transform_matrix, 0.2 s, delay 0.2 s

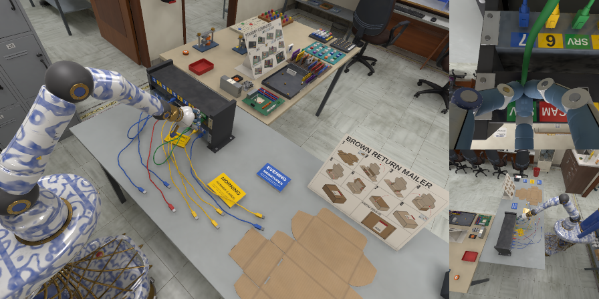R 716 -7 187, 73 1 -68, 32 88 35, 0, tips 0 -10 145, 9 3 145, -4 2 144. Base. Camera 167 -582 944, 52 38 -77, 67 -74 8
matrix: -0.602 0.323 0.731 0.716 0.477 0.879 0.005 -0.007 -0.640 0.352 -0.683 0.187; gripper: 0.000; thumb: 0.000 -0.010 0.145; index: 0.009 0.003 0.145; middle: -0.004 0.002 0.144
base: 0.000 0.000 0.000

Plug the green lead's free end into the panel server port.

matrix: -0.598 0.315 0.737 0.720 0.475 0.880 0.009 -0.006 -0.646 0.355 -0.676 0.185; gripper: 0.006; thumb: 0.000 -0.015 0.146; index: 0.012 0.007 0.146; middle: -0.012 0.007 0.145
